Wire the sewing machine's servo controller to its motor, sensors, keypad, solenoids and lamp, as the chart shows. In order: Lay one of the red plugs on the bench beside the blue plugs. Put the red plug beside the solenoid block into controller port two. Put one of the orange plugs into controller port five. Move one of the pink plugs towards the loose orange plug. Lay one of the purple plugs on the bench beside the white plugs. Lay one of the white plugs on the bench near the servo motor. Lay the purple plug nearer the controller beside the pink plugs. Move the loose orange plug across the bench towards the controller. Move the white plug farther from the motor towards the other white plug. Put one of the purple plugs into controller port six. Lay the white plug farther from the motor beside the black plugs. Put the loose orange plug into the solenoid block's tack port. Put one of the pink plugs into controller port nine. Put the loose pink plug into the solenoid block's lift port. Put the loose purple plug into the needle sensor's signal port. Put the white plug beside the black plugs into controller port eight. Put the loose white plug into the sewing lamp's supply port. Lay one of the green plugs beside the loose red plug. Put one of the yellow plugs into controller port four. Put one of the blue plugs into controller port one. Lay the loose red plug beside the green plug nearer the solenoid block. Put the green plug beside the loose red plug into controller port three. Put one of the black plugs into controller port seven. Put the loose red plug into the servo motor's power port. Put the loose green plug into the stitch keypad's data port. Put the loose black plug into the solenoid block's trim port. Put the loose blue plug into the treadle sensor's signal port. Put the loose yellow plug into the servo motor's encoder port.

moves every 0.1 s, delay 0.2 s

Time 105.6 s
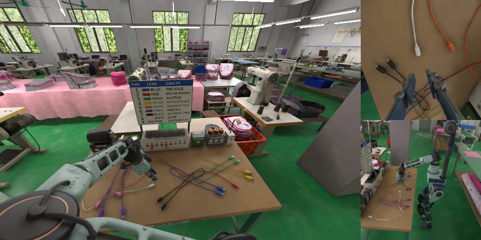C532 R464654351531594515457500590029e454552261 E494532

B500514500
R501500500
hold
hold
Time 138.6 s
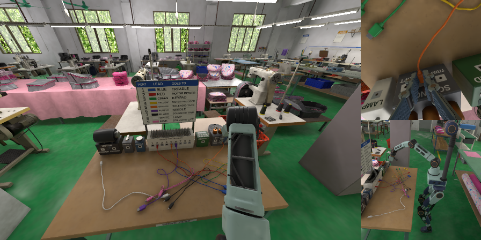C532 R584660430496594533401500488013e552555338 E494532

hold
hold
R498501512
R498500513
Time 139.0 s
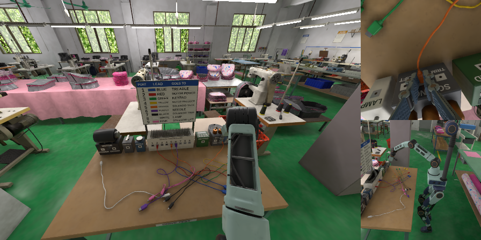C532 R584661431496594533401500488013e552555338 E494532

hold
hold
R499500505
R500500498
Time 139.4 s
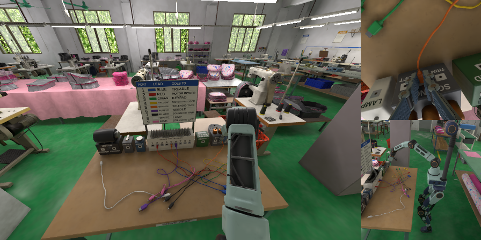C532 R584660431496595532401500488013e552556339 E494532

R500499497
hold
hold
R500499498499500500510
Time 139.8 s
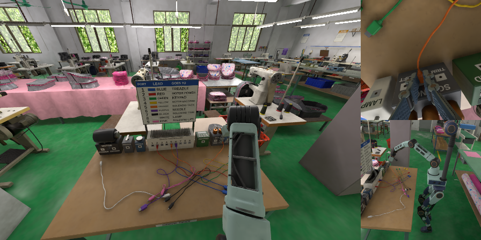C532 R584661429496594535401500488013e552553336 E494532

R500499498499500500508
hold
hold
R500498499
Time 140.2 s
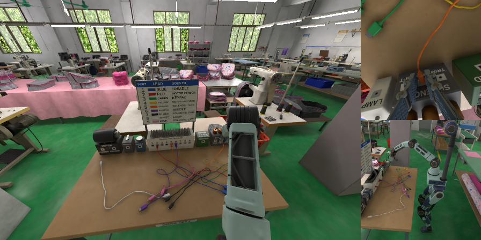C532 R584660429496594534401500488021e552553337 E494532

R501488493
R501476486500499500509
R495468478500494500500
R485468472500488500500
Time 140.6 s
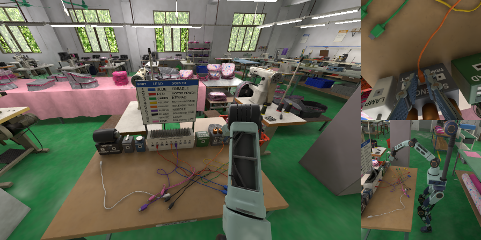C532 R584657427496594534401500488021e552551335 E494532

R469481467500477500500e498469476
R454495464499467500500
R447502463499462500500
R446502463499461500500
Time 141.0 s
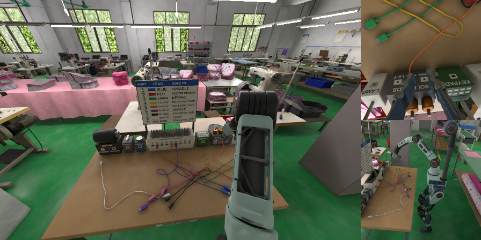C532 R572647412486594532410501457030e551534323 E494532

R445502462499461501500
R446502463499461501500
R445502462499460501500
R446502462499461500500
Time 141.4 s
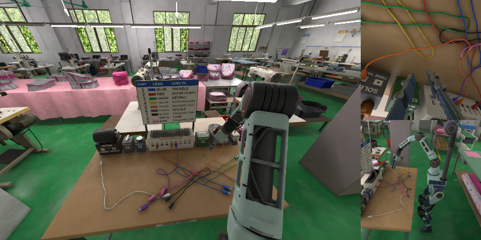C532 R552648398473594521442501419030e551529318 E494532

R446502462499461500500
R447502462499461501500
R447502463500461501500e484497500
R448503463500462500500
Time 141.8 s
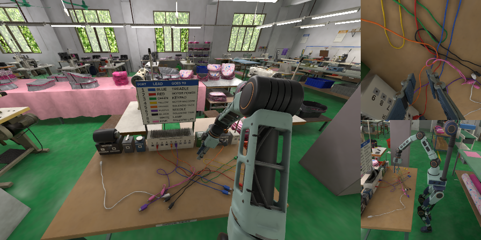C532 R526649379466594499505500400030e548525314 E494532

R446505461499462500500
R449507463499463500500
R448509463499462501500
R448510462500462500500
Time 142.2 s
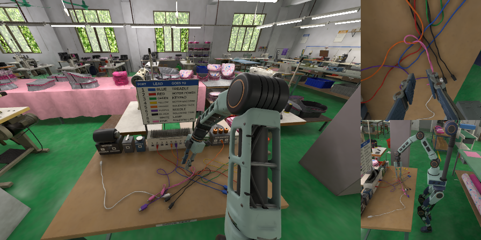C532 R506650365471594483552500415030e541524314 E494532

R449511462500463500500
R452510465500465500500
R463509473500472501500
R474506481500481501500
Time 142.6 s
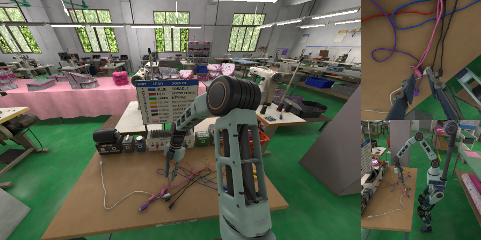C532 R482655347488594469592500462030e527528319 E494532

R487503490499490501500
hold
hold
hold
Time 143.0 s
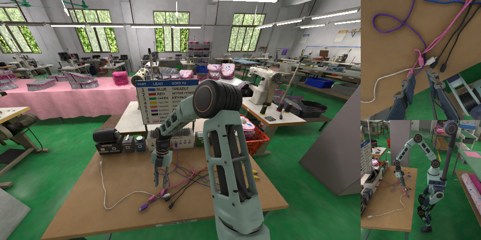C532 R475657342493594466598500480030e523530321 E494532

R503511501508506498490
R506522502515511495500
R506524501515510495500
R504523501511507497500
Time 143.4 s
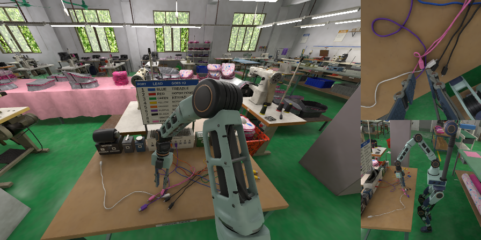C532 R476660342493596474597500474025e522529319 E494532

R502522501506504498500
R501519500
R500512501
hold
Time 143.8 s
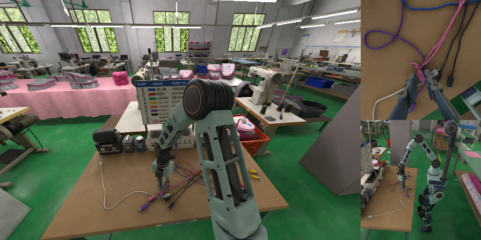C532 R477671343495599487594500465020e515529318 E494532

hold
hold
R500500500500500500480
hold
hold
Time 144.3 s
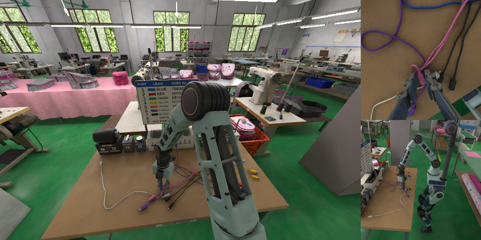C532 R477672343495599487594500466020e515529319 E494532

hold
hold
hold
hold
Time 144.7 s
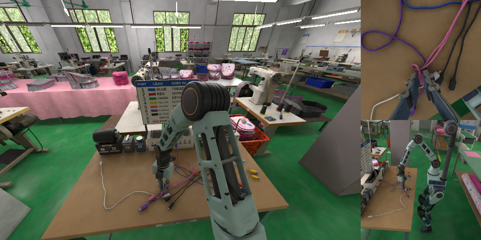C532 R477672343495599487594500466013e515529319 E494532

hold
R502499505
R504499510
R505499512
R504500511
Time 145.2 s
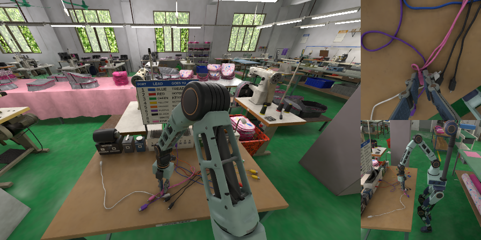C532 R477672344496599488594500466013e515530319 E494532

R502500507
hold
hold
hold
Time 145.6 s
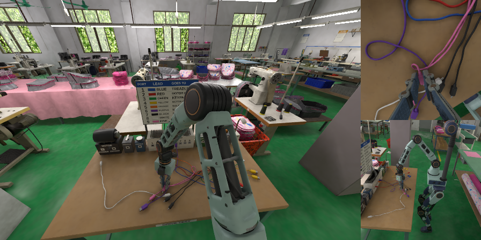C532 R479672348495599487594500466013e517531321 E494532

hold
R500485500499503501500e502491491
R501471502498508501500
R503468504495520503500
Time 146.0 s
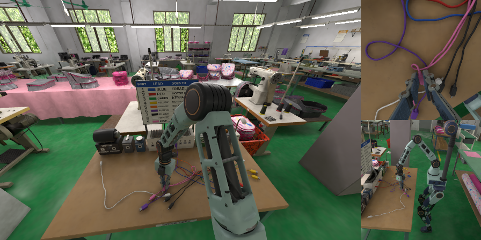C532 R479671348495599487594500465013e517531320 E494532

R504471507492533505500
R506472510491539507500
R507472512492541507500
R511478516495541507500
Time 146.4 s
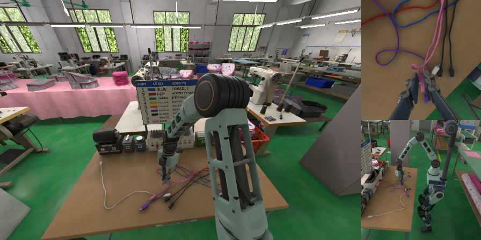C532 R480658350484597483575501434013e522525314 E494532

R516484521497542506500
R523491527498542504500
R528497531499541501500
R530500533500542500500
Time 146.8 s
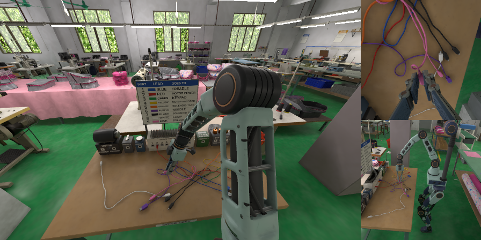C532 R486649358467594493522500402013e531520308 E494532

R530500533501541500500
R531500534501542500500
R531501534500542499500
R530501533500541499500
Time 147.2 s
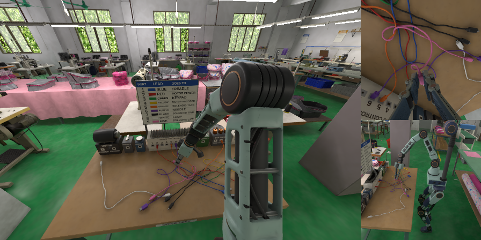C532 R499648372468594514460500409013e534518306 E494532

R529501534501541499500
R528504540501540500500
R524508545500536500500
R518513547500529499500
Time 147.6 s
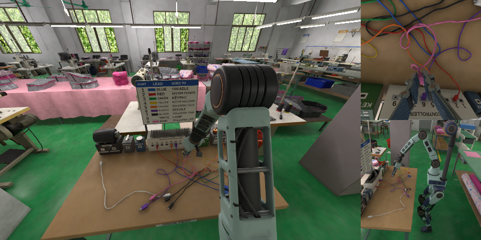C532 R513649390484594531410499455013e526520309 E494532

R510517542501521499500e469527527
R504518530501512499500e479524523
R500517520
R499511510
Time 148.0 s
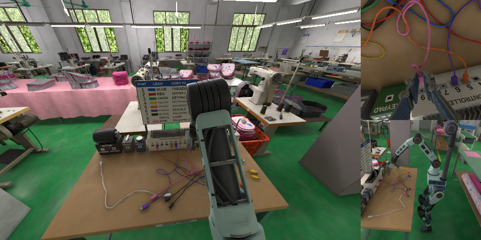C532 R518655406495594534401499486013e516528317 E494532

R499504503501500500500
hold
hold
hold
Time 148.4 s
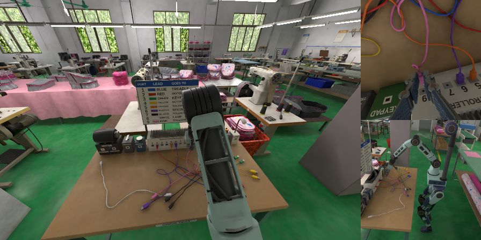C532 R518659410496594535401500488013e514533322 E494532

R503501509
R505502517
R504503518
R502504513
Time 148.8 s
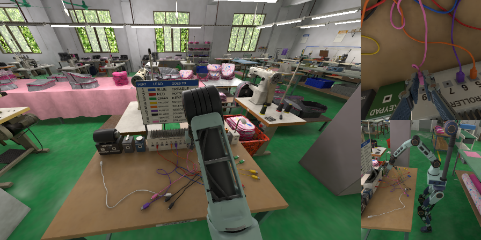C532 R519659414496594535401500488013e514535324 E494532

R500504510
R499504508
R499502506
R499501505
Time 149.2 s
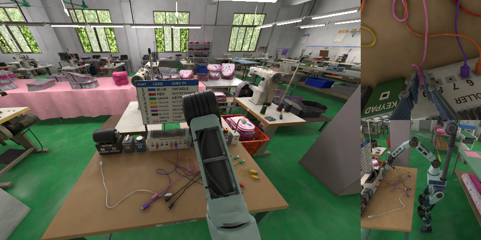C532 R519661418496594535401500488013e514538327 E494532

R499500504
hold
hold
R499500506
R499500510
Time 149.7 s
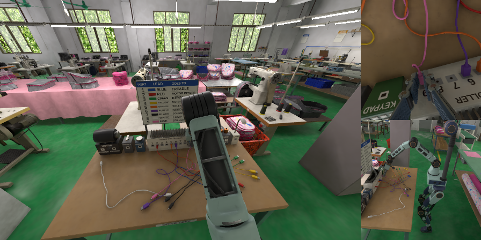C532 R519661419496594535401500488013e513540328 E494532

R498500512
R498500513
R498500511
hold
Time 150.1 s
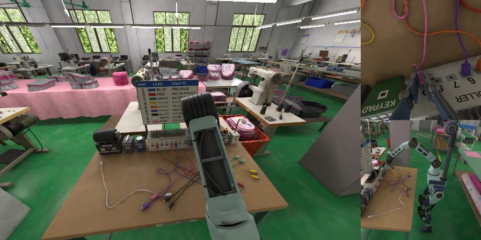C532 R519661421496594534401500488013e513541330 E494532

hold
R498501510
R498501512
hold
hold
